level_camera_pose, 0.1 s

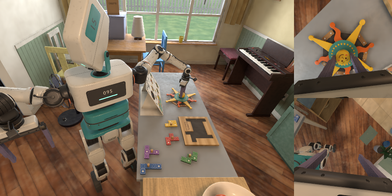R -454 597 371, 0 100 0, -86 0 -52, 128. L 356 864 1152, 0 100 0, -49 0 -87, 56. Base. Camera 917, 2 62 78, 100 -3 0
R387649343500600500414500448128 L589716538500600500451500413056 B500500500

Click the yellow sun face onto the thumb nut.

L589718538500600500451500413047
